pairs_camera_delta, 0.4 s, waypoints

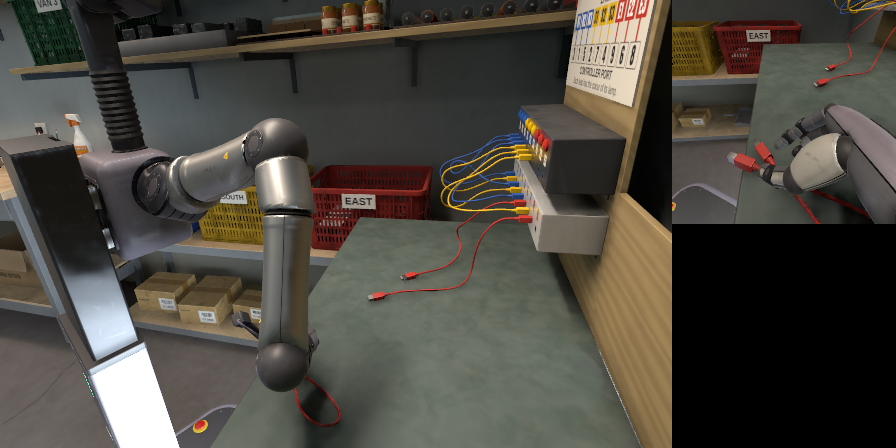R -97 222 706, -49 45 75, 68 -33 65, 11, tips 13 22 104, 13 56 105, 5 36 63, -9 34 55. Base. Camera 521, -7 -92 -39

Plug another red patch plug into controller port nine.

position x=-27 y=+5 z=+30 grip=+4 thumb thumb_x=+0 thumb_y=-3 thumb_z=+0 index index_x=+0 index_y=+3 index_z=+0 middle middle_x=+0 middle_y=+0 middle_z=+0 ring ring_x=+0 ring_y=+0 ring_z=+0 | base forward=+0 left=+0 turn_left=+0.0
